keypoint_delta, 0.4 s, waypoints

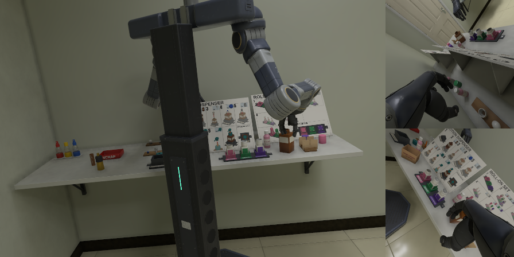R 399 391 1305, 0 100 0, -42 0 91, 49, tips 15 15 124, 24 79 126, 7 79 125, -10 40 66, -22 39 59. L -13 316 1812, 13 98 15, -93 7 36, 42, tips 15 -18 124, 24 -75 125, 6 -75 125, -10 -40 66, -22 -39 60. Base. Camera 532, -3 24 97, 99 12 0

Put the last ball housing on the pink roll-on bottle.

R500500500t500500500i500500500m500500500r500500500l500500500 L494656522472495503483506504t500500500i500500500m500500500r500500500l501500500
